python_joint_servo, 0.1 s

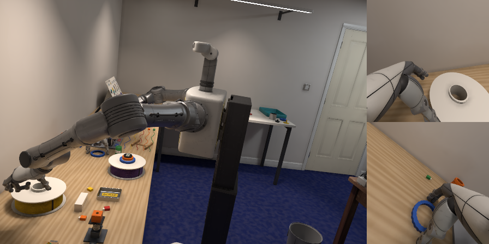R joints 66 51 -82 92 -134 46 -121, 652 -154 816, 0 0 -100, 97 25 0, 99, tips 9 -6 133, 26 109 135, 6 108 135, -11 43 71. L joints 68 96 -100 96 -88 13 -127, 585 476 931, 15 -42 -90, -90 -44 5, 104, tips 9 10 133, 26 -113 135, 7 -113 135, -11 -44 71. Torso joints 742. Base. Camera -79 1259 1513, 16 -95 -27, -97 -21 14
right.servo_j([1.149, 0.895, -1.432, 1.602, -2.334, 0.798, -2.109])
right.gripper.move(0.099)
right.move_thumb(0.009, -0.006, 0.133)
right.move_index(0.026, 0.109, 0.135)
right.move_middle(0.006, 0.108, 0.135)
right.move_ring(-0.011, 0.043, 0.071)
left.servo_j([1.186, 1.668, -1.746, 1.669, -1.533, 0.227, -2.225])
left.gripper.move(0.104)
left.move_thumb(0.009, 0.010, 0.133)
left.move_index(0.026, -0.113, 0.135)
left.move_middle(0.007, -0.113, 0.135)
left.move_ring(-0.011, -0.044, 0.071)
torso.move(0.742)
base.move(0.000, 0.000, 0.000)

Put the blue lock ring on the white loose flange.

right.servo_j([1.148, 0.894, -1.433, 1.600, -2.333, 0.796, -2.111])
right.gripper.move(0.096)
right.move_thumb(0.009, -0.004, 0.133)
right.move_index(0.026, 0.107, 0.135)
right.move_middle(0.006, 0.108, 0.136)
left.move_middle(0.007, -0.113, 0.136)
left.move_ring(-0.011, -0.043, 0.071)
